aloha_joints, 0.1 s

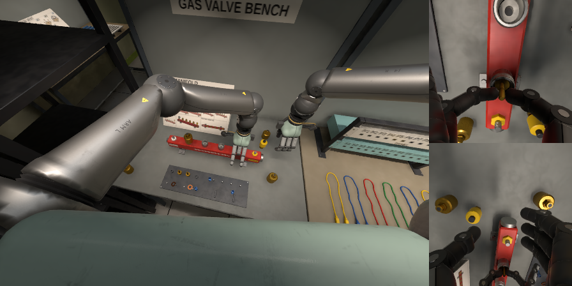R joints 109 44 -131 103 -61 8 -35, 517 -291 178, -1 1 -100, -100 -2 1, 55, tips 0 -37 144, 23 35 146, 0 36 147, -23 36 147. L joints 85 -12 -114 63 -67 5 -23, 516 -107 100, 1 0 -100, 98 -17 1, 7, tips 0 15 129, 23 -93 137, 0 -10 131, -23 -89 140. Torso joints 899. Base. Head 2 57. Camera 126 0 752, 54 3 -84, 4 -100 0
[1.492, -0.202, -1.984, 1.107, -1.171, 0.093, -0.397, 0.06, 0.000, 0.015, 0.129, 0.023, -0.093, 0.137, 0.000, -0.010, 0.131, -0.023, -0.089, 0.140, 1.905, 0.773, -2.280, 1.799, -1.058, 0.136, -0.613, 0.44, 0.000, -0.037, 0.144, 0.023, 0.035, 0.146, 0.000, 0.036, 0.147, -0.023, 0.036, 0.147, 0.899, 0.000, 0.000, 0.000, 0.043, 0.995]

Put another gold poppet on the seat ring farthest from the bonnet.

[1.499, -0.197, -1.978, 1.117, -1.176, 0.094, -0.394, 0.15, 0.000, 0.021, 0.129, 0.023, -0.096, 0.135, 0.000, -0.016, 0.131, -0.023, -0.093, 0.137, 1.905, 0.773, -2.280, 1.799, -1.058, 0.136, -0.613, 0.44, 0.000, -0.038, 0.144, 0.023, 0.035, 0.146, 0.000, 0.037, 0.147, -0.023, 0.036, 0.147, 0.900, 0.000, 0.000, 0.000, 0.044, 0.995]
